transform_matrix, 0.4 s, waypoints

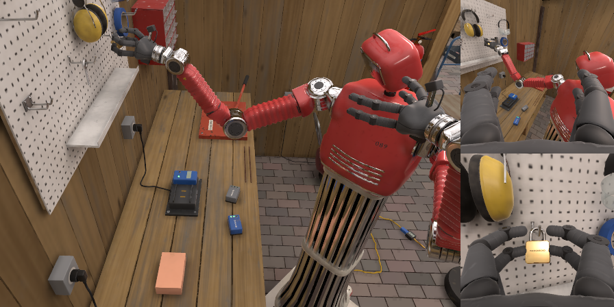R 558 -786 839, 53 -81 26, -84 -55 0, 27, tips 18 -22 131, 18 21 130, -18 25 131, -18 -25 131. L 374 91 910, -37 -93 -7, -93 36 11, 126, tips 18 74 147, 18 -74 147, -18 -74 147, -18 74 147. Camera 1105 326 1274, -56 -54 -63, -71 70 4
right matrix: -0.144 -0.836 0.529 0.558 0.220 -0.549 -0.807 -0.786 0.965 0.001 0.263 0.839; gripper: 0.027; thumb: 0.018 -0.022 0.131; index: 0.018 0.021 0.130; middle: -0.018 0.025 0.131; ring: -0.018 -0.025 0.131
left matrix: 0.082 -0.927 -0.365 0.374 -0.106 0.356 -0.928 0.091 0.991 0.115 -0.069 0.910; gripper: 0.126; thumb: 0.018 0.074 0.147; index: 0.018 -0.074 0.147; middle: -0.018 -0.074 0.147; ring: -0.018 0.074 0.147

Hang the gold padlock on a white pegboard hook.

right matrix: -0.239 -0.836 0.494 0.567 0.356 -0.549 -0.756 -0.797 0.903 -0.005 0.429 0.834; thumb: 0.018 -0.022 0.130; middle: -0.018 -0.005 0.113; ring: -0.018 0.005 0.112
left matrix: 0.082 -0.927 -0.365 0.373 -0.106 0.356 -0.928 0.091 0.991 0.115 -0.069 0.910
